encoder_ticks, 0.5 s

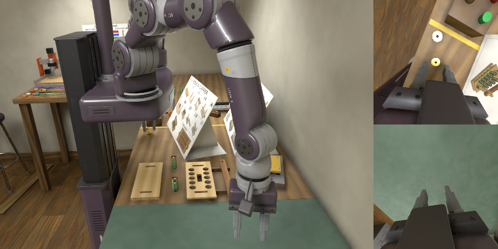R joints 49 47 25 89 0 19 -129, 322 -487 1012, 0 0 -100, 98 -17 0, 45. L joints 107 35 82 83 -1 -32 -1, 2 383 901, -5 20 -98, 97 26 0, 40. Torso joints 936. Base. Camera 188 -994 1488, 0 92 -39, 100 -2 -3
2603,2585,2336,3060,2051,2259,581,45,3270,2450,2976,2994,2032,1687,2033,40,936,0,0,2048

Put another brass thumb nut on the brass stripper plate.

2603,2585,2336,3060,2051,2259,580,45,3276,2478,2974,2967,2030,1687,2029,40,936,0,0,2048
